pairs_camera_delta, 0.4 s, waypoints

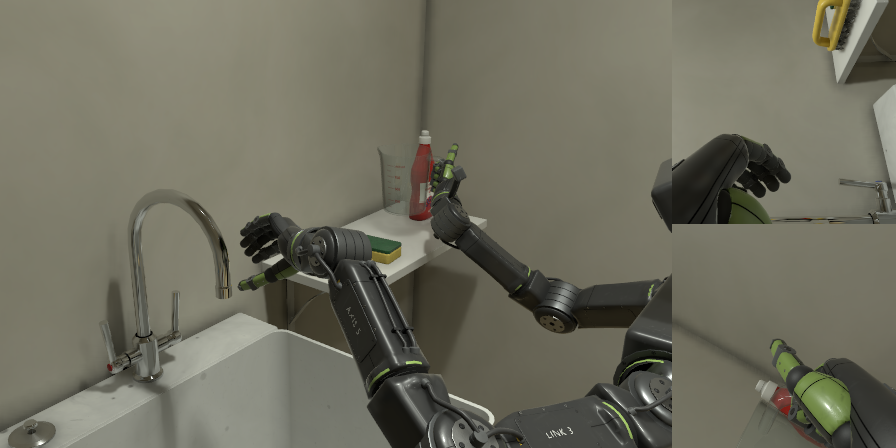R 204 -142 1589, -61 -51 61, 79 -26 56, 0, tips 65 96 79, 22 47 66, 5 48 63, -13 45 58, -29 45 54. L -128 68 1039, -80 42 44, -13 59 -80, 52, tips 15 -13 124, 21 -80 125, 4 -80 125, -12 -81 122, -28 -83 109. Camera 1520, 0 -94 -33

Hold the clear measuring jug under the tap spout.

R: position x=+5 y=-3 z=-3 rotation rx=+0.1 ry=+0.0 rz=+0.2 thumb thumb_x=+0 thumb_y=+0 thumb_z=+1 index index_x=+1 index_y=+0 index_z=-4 middle middle_x=+0 middle_y=+2 middle_z=-2 ring ring_x=+0 ring_y=+1 ring_z=-3 little little_x=+0 little_y=+0 little_z=-1 | L: position x=-1 y=+0 z=+0 rotation rx=+0.0 ry=-0.6 rz=-0.2 grip=-1 thumb thumb_x=+0 thumb_y=+0 thumb_z=+0 index index_x=+0 index_y=+0 index_z=+0 middle middle_x=+0 middle_y=+0 middle_z=+0 ring ring_x=+0 ring_y=+0 ring_z=+0 little little_x=+0 little_y=+0 little_z=+0
